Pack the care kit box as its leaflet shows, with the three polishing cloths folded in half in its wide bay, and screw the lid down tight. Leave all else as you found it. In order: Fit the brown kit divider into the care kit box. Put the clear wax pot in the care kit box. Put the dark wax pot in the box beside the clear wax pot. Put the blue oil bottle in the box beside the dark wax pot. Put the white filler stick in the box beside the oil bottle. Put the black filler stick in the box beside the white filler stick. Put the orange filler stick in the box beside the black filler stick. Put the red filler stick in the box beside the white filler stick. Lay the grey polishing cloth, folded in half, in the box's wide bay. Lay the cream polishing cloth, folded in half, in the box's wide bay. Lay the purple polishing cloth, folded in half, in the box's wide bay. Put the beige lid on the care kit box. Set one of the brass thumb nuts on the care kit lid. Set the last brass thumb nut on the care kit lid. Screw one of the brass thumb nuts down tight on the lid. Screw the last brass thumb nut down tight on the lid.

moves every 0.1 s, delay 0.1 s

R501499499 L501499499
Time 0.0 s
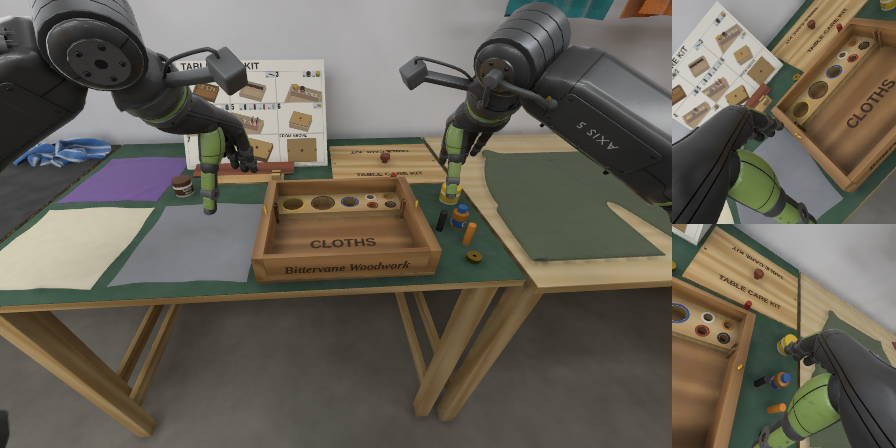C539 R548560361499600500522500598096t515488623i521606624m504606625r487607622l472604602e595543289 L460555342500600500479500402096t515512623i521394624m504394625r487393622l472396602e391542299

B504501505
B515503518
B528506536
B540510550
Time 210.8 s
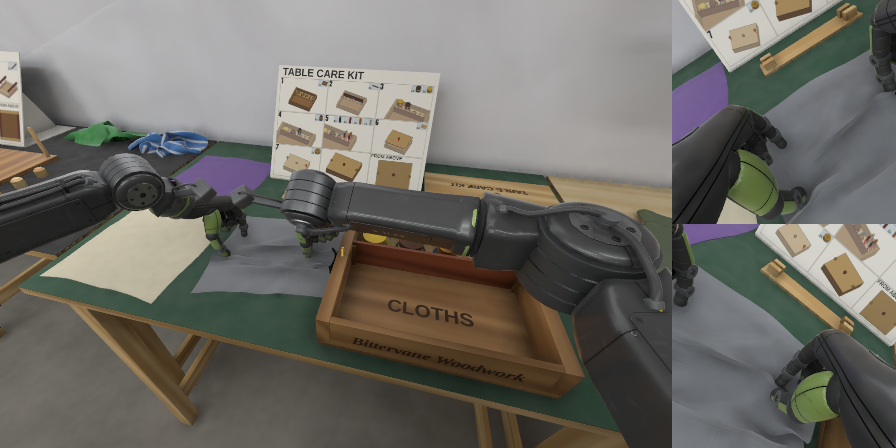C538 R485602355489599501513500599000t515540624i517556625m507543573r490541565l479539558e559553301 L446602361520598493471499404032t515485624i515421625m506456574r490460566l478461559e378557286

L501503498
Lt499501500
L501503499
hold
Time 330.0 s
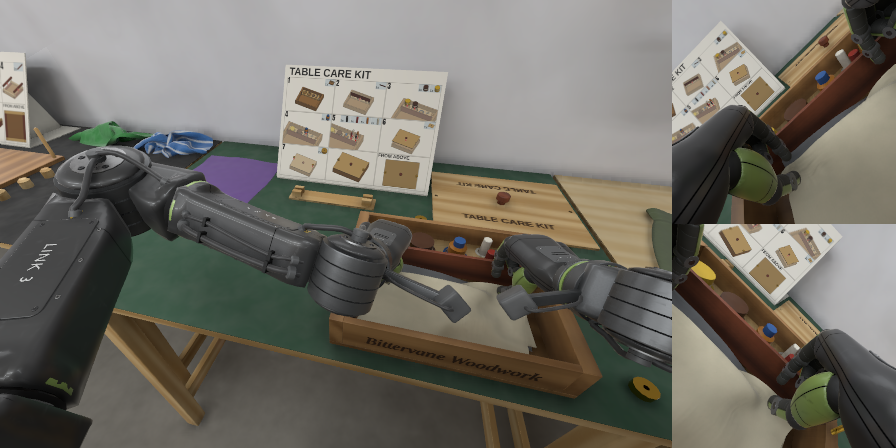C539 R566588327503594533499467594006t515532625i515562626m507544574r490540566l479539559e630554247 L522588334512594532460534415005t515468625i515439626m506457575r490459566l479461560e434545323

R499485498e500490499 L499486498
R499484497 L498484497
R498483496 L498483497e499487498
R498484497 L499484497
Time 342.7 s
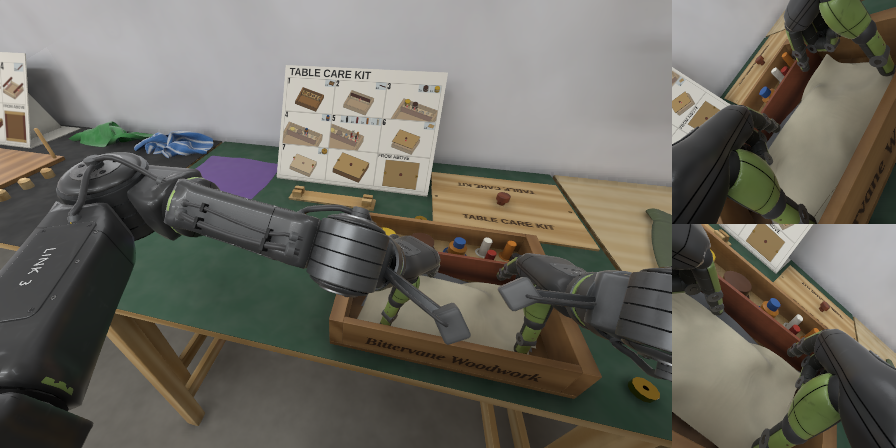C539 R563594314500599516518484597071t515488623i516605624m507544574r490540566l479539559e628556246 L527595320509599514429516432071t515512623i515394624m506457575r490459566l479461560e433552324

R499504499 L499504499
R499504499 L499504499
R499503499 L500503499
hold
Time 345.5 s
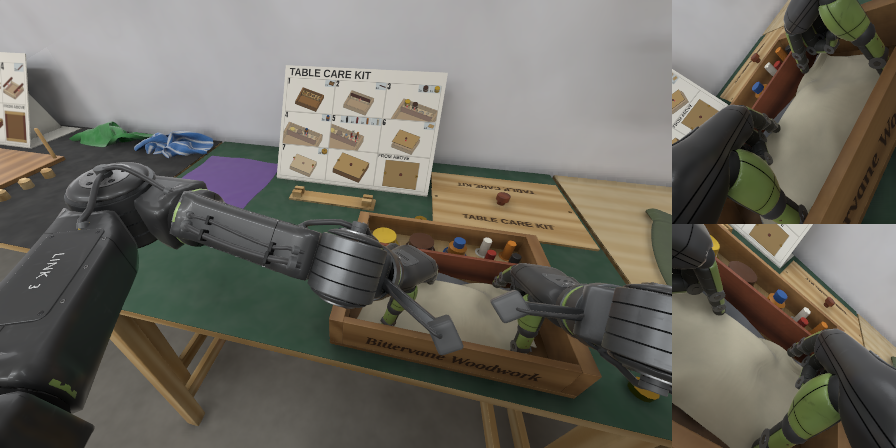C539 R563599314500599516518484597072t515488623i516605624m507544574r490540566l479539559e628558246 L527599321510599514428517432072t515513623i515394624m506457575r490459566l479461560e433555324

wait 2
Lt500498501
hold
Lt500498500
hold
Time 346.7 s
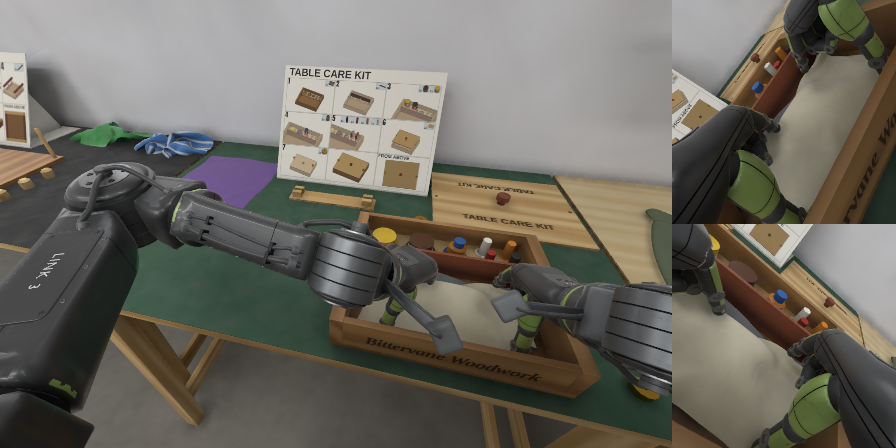C539 R563599314500599516518485597072t515488623i516605624m507544574r490540566l479539559e628558246 L527599321510599514428517432070t515511623i515394624m506457575r490459566l479461560e433555324

Rt502500500
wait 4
Rt501500499
Lt501499500
Rt501501500
hold
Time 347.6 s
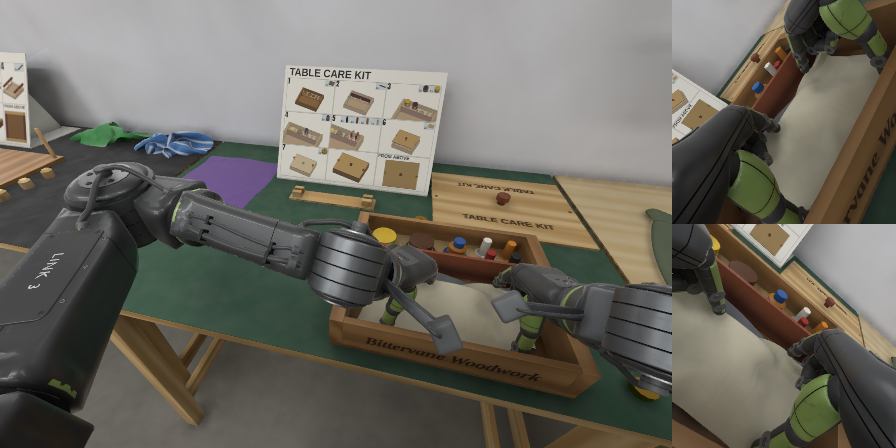C539 R563599314500599516518485597072t516487622i516605624m507544574r490540566l479539559e628558246 L527599321510599514428517432068t515509623i515394624m506457575r490459566l479461560e433555324

Rt501503501
Rt502504501
hold
Rt501503500
Rt500502500
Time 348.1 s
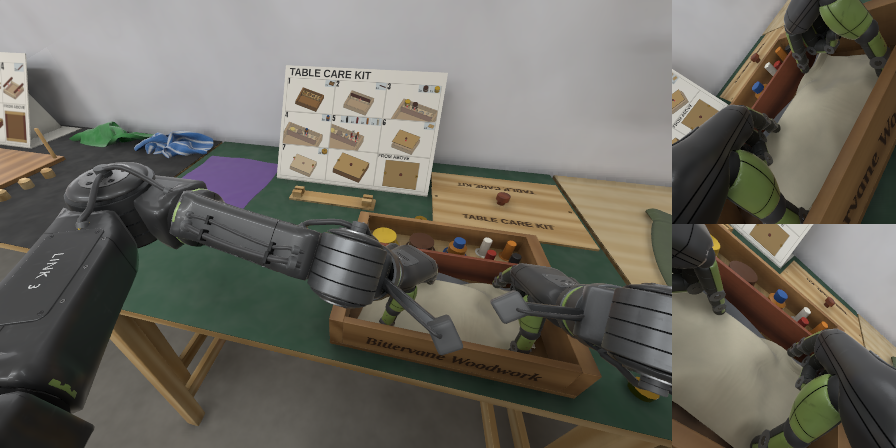C539 R563599314500599516518484597069t517490623i516605624m507544574r490540566l479539559e628558246 L527599321510599514428517432068t516509623i515394624m506457575r490459566l479461560e433555324

hold
Rt500501500
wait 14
Rt499501501
hold
Rt499501500
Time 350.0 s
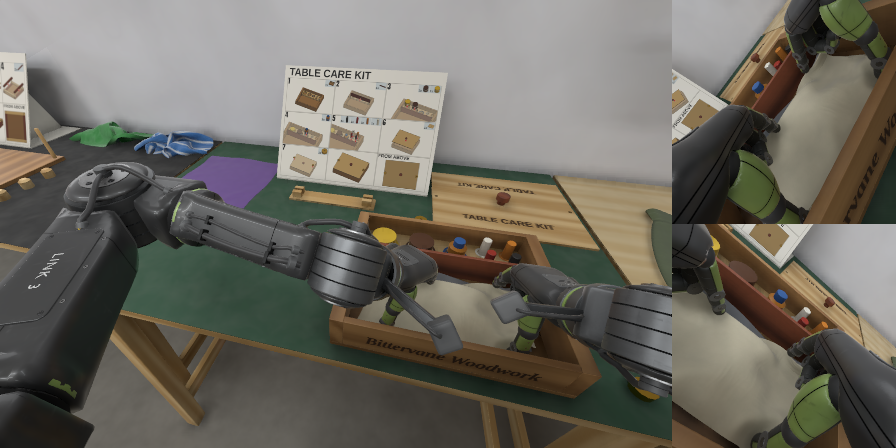C539 R563599314500599516518484597068t517492623i516605624m507544574r490540566l479539559e628558246 L527599321510599514428517432068t516509623i515394624m506457575r490459566l479461560e433555324

hold
Rt499500499
hold
hold
Rt500501501
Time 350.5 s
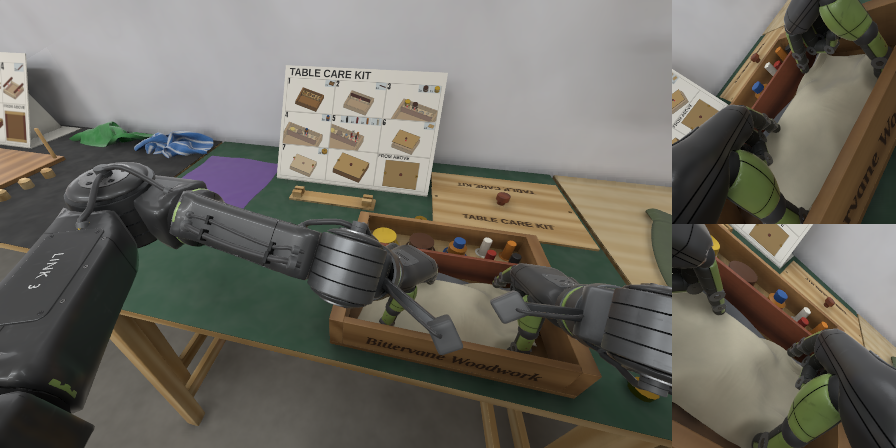C539 R563599314500599516518484597067t516492622i516605624m507544574r490540566l479539559e628558246 L527599321510599514428517432068t516509623i515394624m506457575r490459566l479461560e433555324

hold
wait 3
Rt500499499
L498500500
R499501500 L497500500501499499500
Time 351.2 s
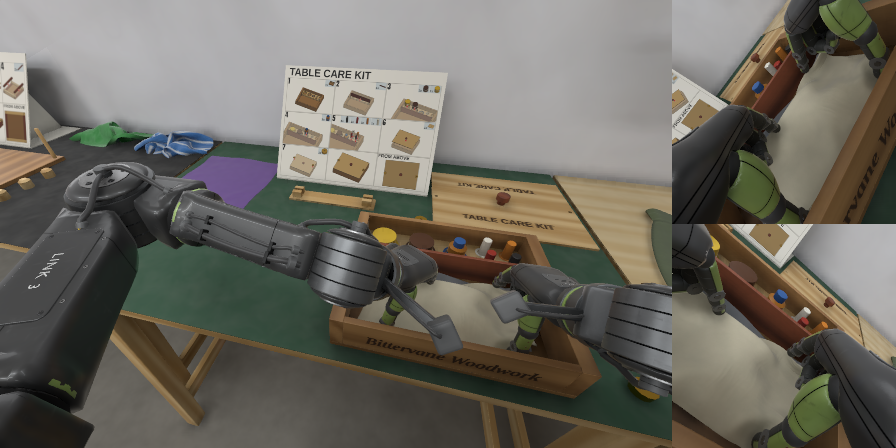C539 R563599314500599516518484597067t516493623i516605624m507544574r490540566l479539559e628558246 L527599321510599514428517432068t516509623i515394624m506457575r490459566l479461560e433555324

Rt500501500 L496500500502500498500
Rt500501501 L496500500502500498500
L495501501t499500500
L495501501501500499500
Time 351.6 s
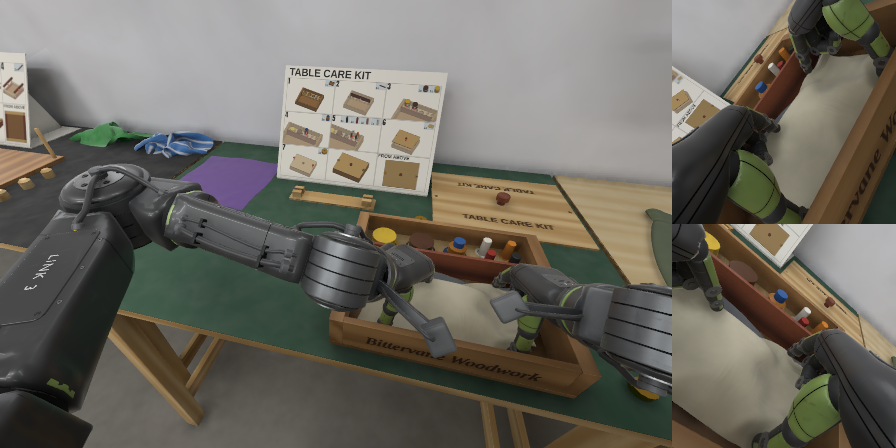C539 R563599314500599516518484597067t516492623i516605624m507544574r490540566l479539559e628558247 L526599321511598516429519432067t517508623i515394624m506457575r490459566l479461560e431556324

L494501501t498500500
L494501501501500499500
Rt500499499 L494502501
L494502501t498500500
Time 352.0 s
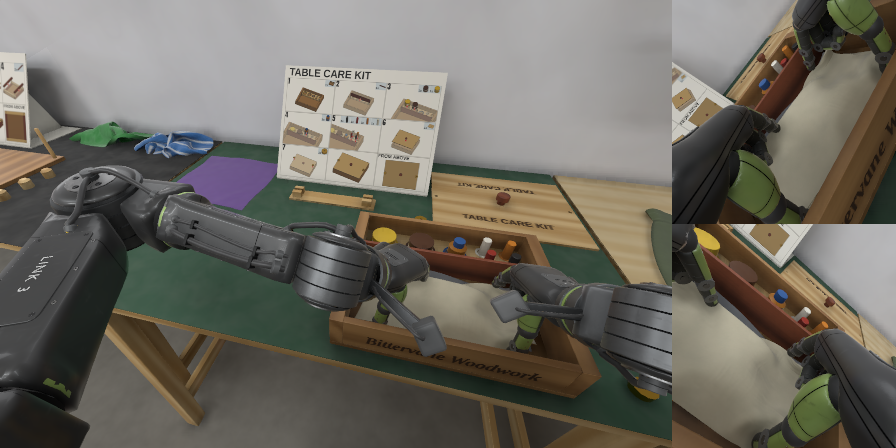C539 R563599314500599516518485597067t516493623i516605624m507544574r490540566l479539559e628558247 L524599321512598516429520432067t516508623i515394624m506457575r490459566l479461560e429556324

L494501501
Rt500501501 L494501501
L494501502
Rt501501501 L494501501
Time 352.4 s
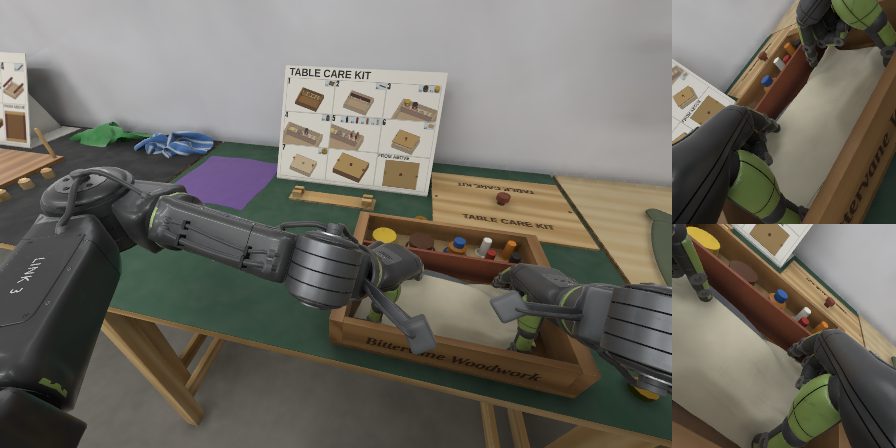C539 R563599314500599516518485597067t516492623i516605624m507544574r490540566l479539559e628558246 L522599322512598516429520432067t516507623i515394624m506457575r490459566l479461560e426556323

L495502501
Rt501499499 L496501501
hold
L498501500
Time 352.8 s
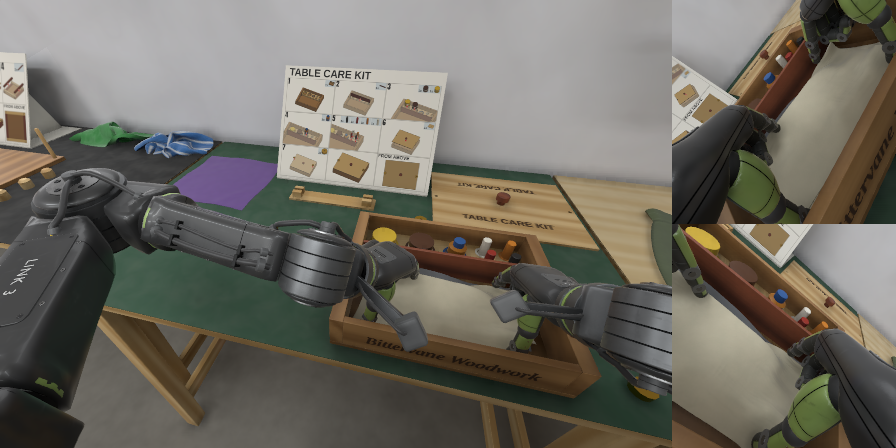C539 R563599314500599516518485597067t516492623i516605624m507544574r490540566l479539559e628558247 L520599323512598516429520432066t516507623i515394624m506457575r490459566l479461560e424556323

hold
hold
hold
Rt501500500
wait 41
R499498499 L498498500
R499496499 L498493500
R499492500 L499486499t500502500
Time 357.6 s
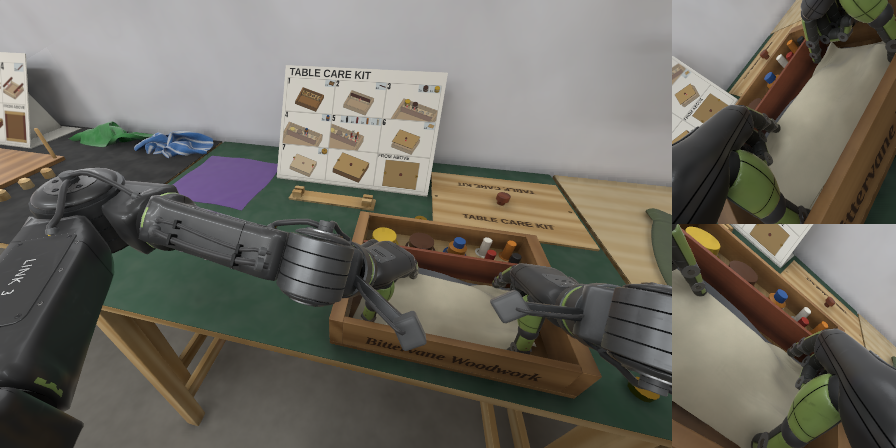C539 R563599314500599516518485597068t517492622i516605624m507544574r490540566l479539559e628558246 L520598323512598516429520432067t515507623i515394624m506457575r490459566l479461560e424556322

R499488500t499497501 L499480499t500504500
R499485499t498496501 L499476500t500504500
R499484500 L499474502
R499484500 L497476503500498500500
